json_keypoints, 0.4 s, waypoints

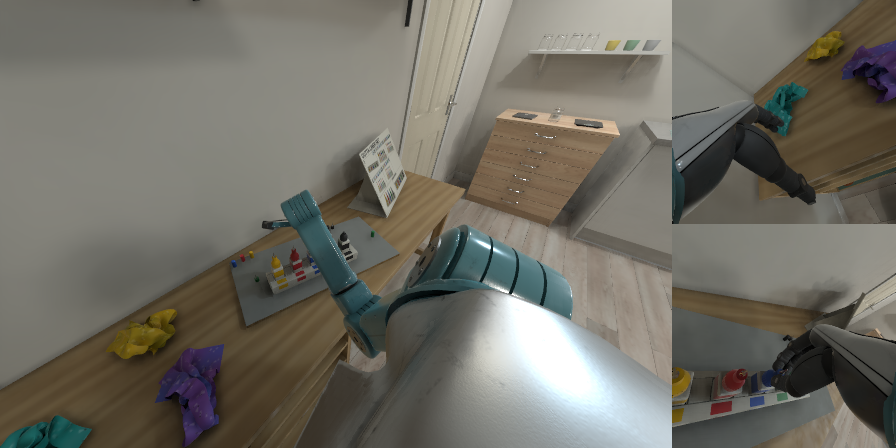R 430 -474 905, 0 0 -100, 38 -93 0, 5, tips 14 37 124, 23 56 124, 6 57 125. L 373 179 914, -6 0 -100, -100 0 6, 96, tips 15 12 123, 21 -106 124, 4 -106 125. Base. Head -60 38. Camera 113 -74 1370, 39 -68 -61, -87 -50 0
{"right": {"points": [429.3, -473.2, 1025.1, 424.8, -462.1, 905.1, 434.3, -485.4, 905.2], "thumb": [14.3, 36.5, 123.8], "index": [23.5, 56.4, 124.5], "middle": [5.9, 57.0, 124.5]}, "left": {"points": [380.6, 179.4, 1033.8, 315.3, 179.5, 917.5, 431.1, 179.4, 910.4], "thumb": [15.1, 12.0, 123.1], "index": [21.2, -105.7, 124.2], "middle": [4.1, -106.2, 125.3]}, "base": [0.0, 0.0, 0.000], "head": [-1.048, 0.662]}

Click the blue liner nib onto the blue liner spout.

{"right": {"points": [429.1, -474.0, 1029.3, 424.8, -464.8, 909.4, 432.5, -483.2, 909.3], "thumb": [14.7, 47.4, 120.3], "index": [22.5, 51.8, 123.2], "middle": [5.8, 52.2, 122.8]}, "left": {"points": [380.9, 178.9, 1034.6, 315.7, 179.4, 918.3, 431.5, 179.3, 911.3]}, "base": [-0.2, -0.5, 0.000]}
